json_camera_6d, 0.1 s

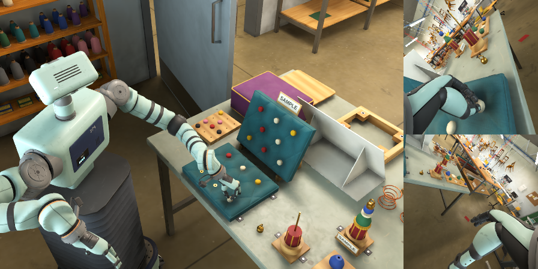R -267 336 1032, 1 73 68, 92 26 -30, 81, tips 13 -10 103, 18 89 104, 3 90 105. L 114 246 1512, 3 74 67, -97 -13 19, 4, tips 13 -30 104, 18 -45 104, 4 -47 104. Base. Camera 1255, -1 -74 -68
{"right": {"position": [-0.267, 0.336, 1.032], "rotation": [0.396, -0.627, 0.671, 0.918, 0.262, -0.297], "gripper": 0.081, "thumb": [0.013, -0.010, 0.103], "index": [0.018, 0.089, 0.104], "middle": [0.003, 0.090, 0.105]}, "left": {"position": [0.114, 0.246, 1.512], "rotation": [-0.229, 0.657, -0.718, -0.973, -0.132, 0.190], "gripper": 0.004, "thumb": [0.013, -0.030, 0.104], "index": [0.018, -0.045, 0.104], "middle": [0.004, -0.047, 0.104]}, "base": [0.000, 0.000, 0.000]}

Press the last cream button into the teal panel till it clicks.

{"right": {"position": [-0.265, 0.336, 1.032], "rotation": [0.396, -0.625, 0.672, 0.918, 0.264, -0.296], "gripper": 0.081, "thumb": [0.013, -0.010, 0.103], "index": [0.018, 0.089, 0.104], "middle": [0.003, 0.090, 0.105]}, "left": {"position": [0.113, 0.257, 1.527], "rotation": [-0.230, 0.662, -0.713, -0.973, -0.147, 0.177], "gripper": 0.000, "thumb": [0.013, -0.036, 0.102], "index": [0.017, -0.042, 0.104], "middle": [0.004, -0.046, 0.104]}, "base": [0.000, 0.000, 0.000]}
